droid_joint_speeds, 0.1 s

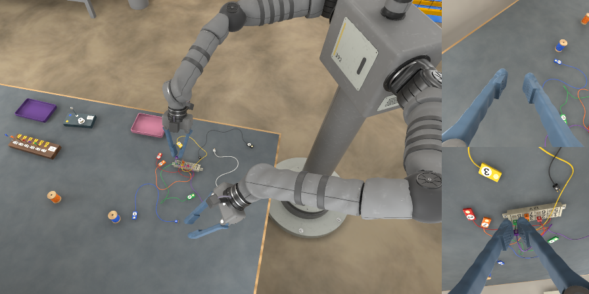R joints 87 13 -107 57 122 -60 -4, 712 -16 55, 21 35 -91, -86 52 0, 7. L joints 110 49 -126 97 -144 46 64, 732 319 186, 77 0 -64, 0 -100 0, 26. Camera 730 610 1016, -16 -52 -84, -95 31 -2

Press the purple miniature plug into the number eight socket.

[0.00, 0.00, 0.00, 0.00, 0.00, 0.00, 0.00, 0.94, 0.00, 0.00, 0.00, 0.00, 0.00, 0.00, 0.00, 0.79]
